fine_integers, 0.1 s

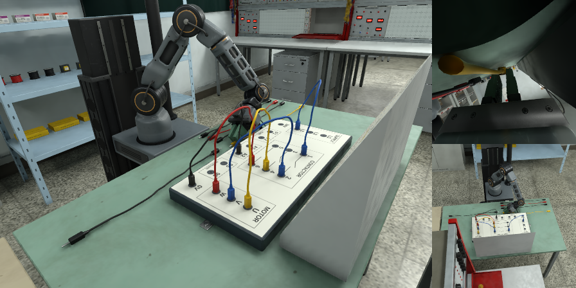R 412 69 27, 10 -83 -55, 97 -4 24, 12. Base. Camera 906 -589 431, -59 66 -46, 76 64 -5
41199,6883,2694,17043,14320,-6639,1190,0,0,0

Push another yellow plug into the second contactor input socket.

41047,6850,3287,17041,14325,-6639,0,1,0,2
